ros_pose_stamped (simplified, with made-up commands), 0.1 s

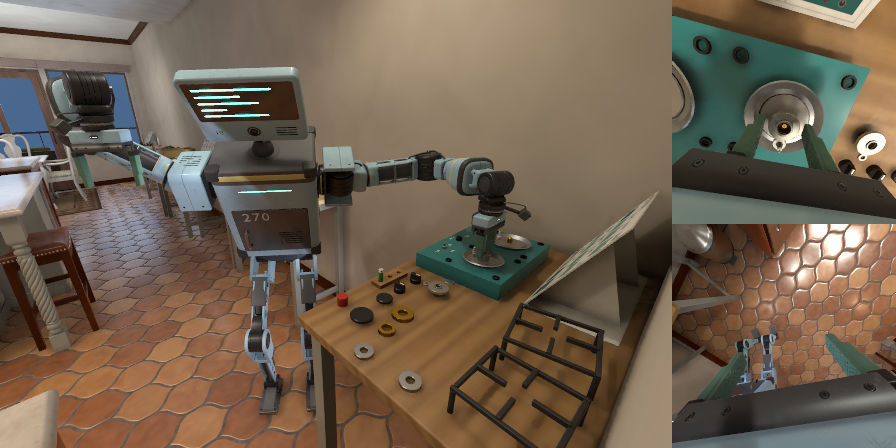R 374 -324 1196, 0 0 -100, 0 -100 0, 110. L 334 669 936, 0 0 -100, 59 -81 0, 52. Base. Camera 1129 181 1343, -94 5 -35, 6 100 -2
right_pose: {position: {x: 0.3745, y: -0.3244, z: 1.1958}, orientation: {x: -1.000, y: 0.000, z: 0.000, w: 0.000}}
right_gripper: {position: 0.1100}
left_pose: {position: {x: 0.3340, y: 0.6689, z: 0.9361}, orientation: {x: 0.951, y: 0.310, z: 0.001, w: 0.000}}
left_gripper: {position: 0.0519}
base: {forward: 0.0000, left: 0.0000, turn_left: 0.000}

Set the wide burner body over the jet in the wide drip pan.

right_pose: {position: {x: 0.3744, y: -0.3245, z: 1.1958}, orientation: {x: -1.000, y: 0.000, z: 0.000, w: 0.000}}
left_pose: {position: {x: 0.3400, y: 0.6614, z: 0.9543}, orientation: {x: 0.946, y: 0.323, z: 0.001, w: 0.000}}
base: {forward: 0.0002, left: 0.0001, turn_left: 0.000}
